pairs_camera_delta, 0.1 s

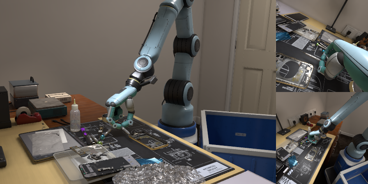R -63 136 961, 4 100 1, -86 4 -51, 0, tips 21 45 128, 22 65 130, 8 53 75, -12 51 66, -26 49 60. Camera 361, 2 -98 -21

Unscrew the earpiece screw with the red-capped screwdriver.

position x=+1 y=+14 z=+5 rotation rx=-0.1 ry=+1.9 rz=-1.2 thumb thumb_x=+1 thumb_y=+8 thumb_z=-4 index index_x=+1 index_y=-6 index_z=-3 middle middle_x=+0 middle_y=-1 middle_z=+1 ring ring_x=+0 ring_y=+0 ring_z=+0 little little_x=+1 little_y=-1 little_z=+1
